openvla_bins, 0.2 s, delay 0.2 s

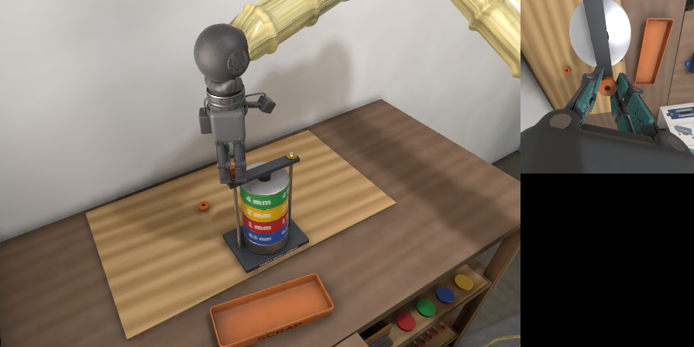R -53 -10 750, 2 76 65, 7 65 -76, 24. Base. Camera 748, -3 -76 -65

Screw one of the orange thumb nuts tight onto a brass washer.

128 128 128 130 158 153 34 128 128 128
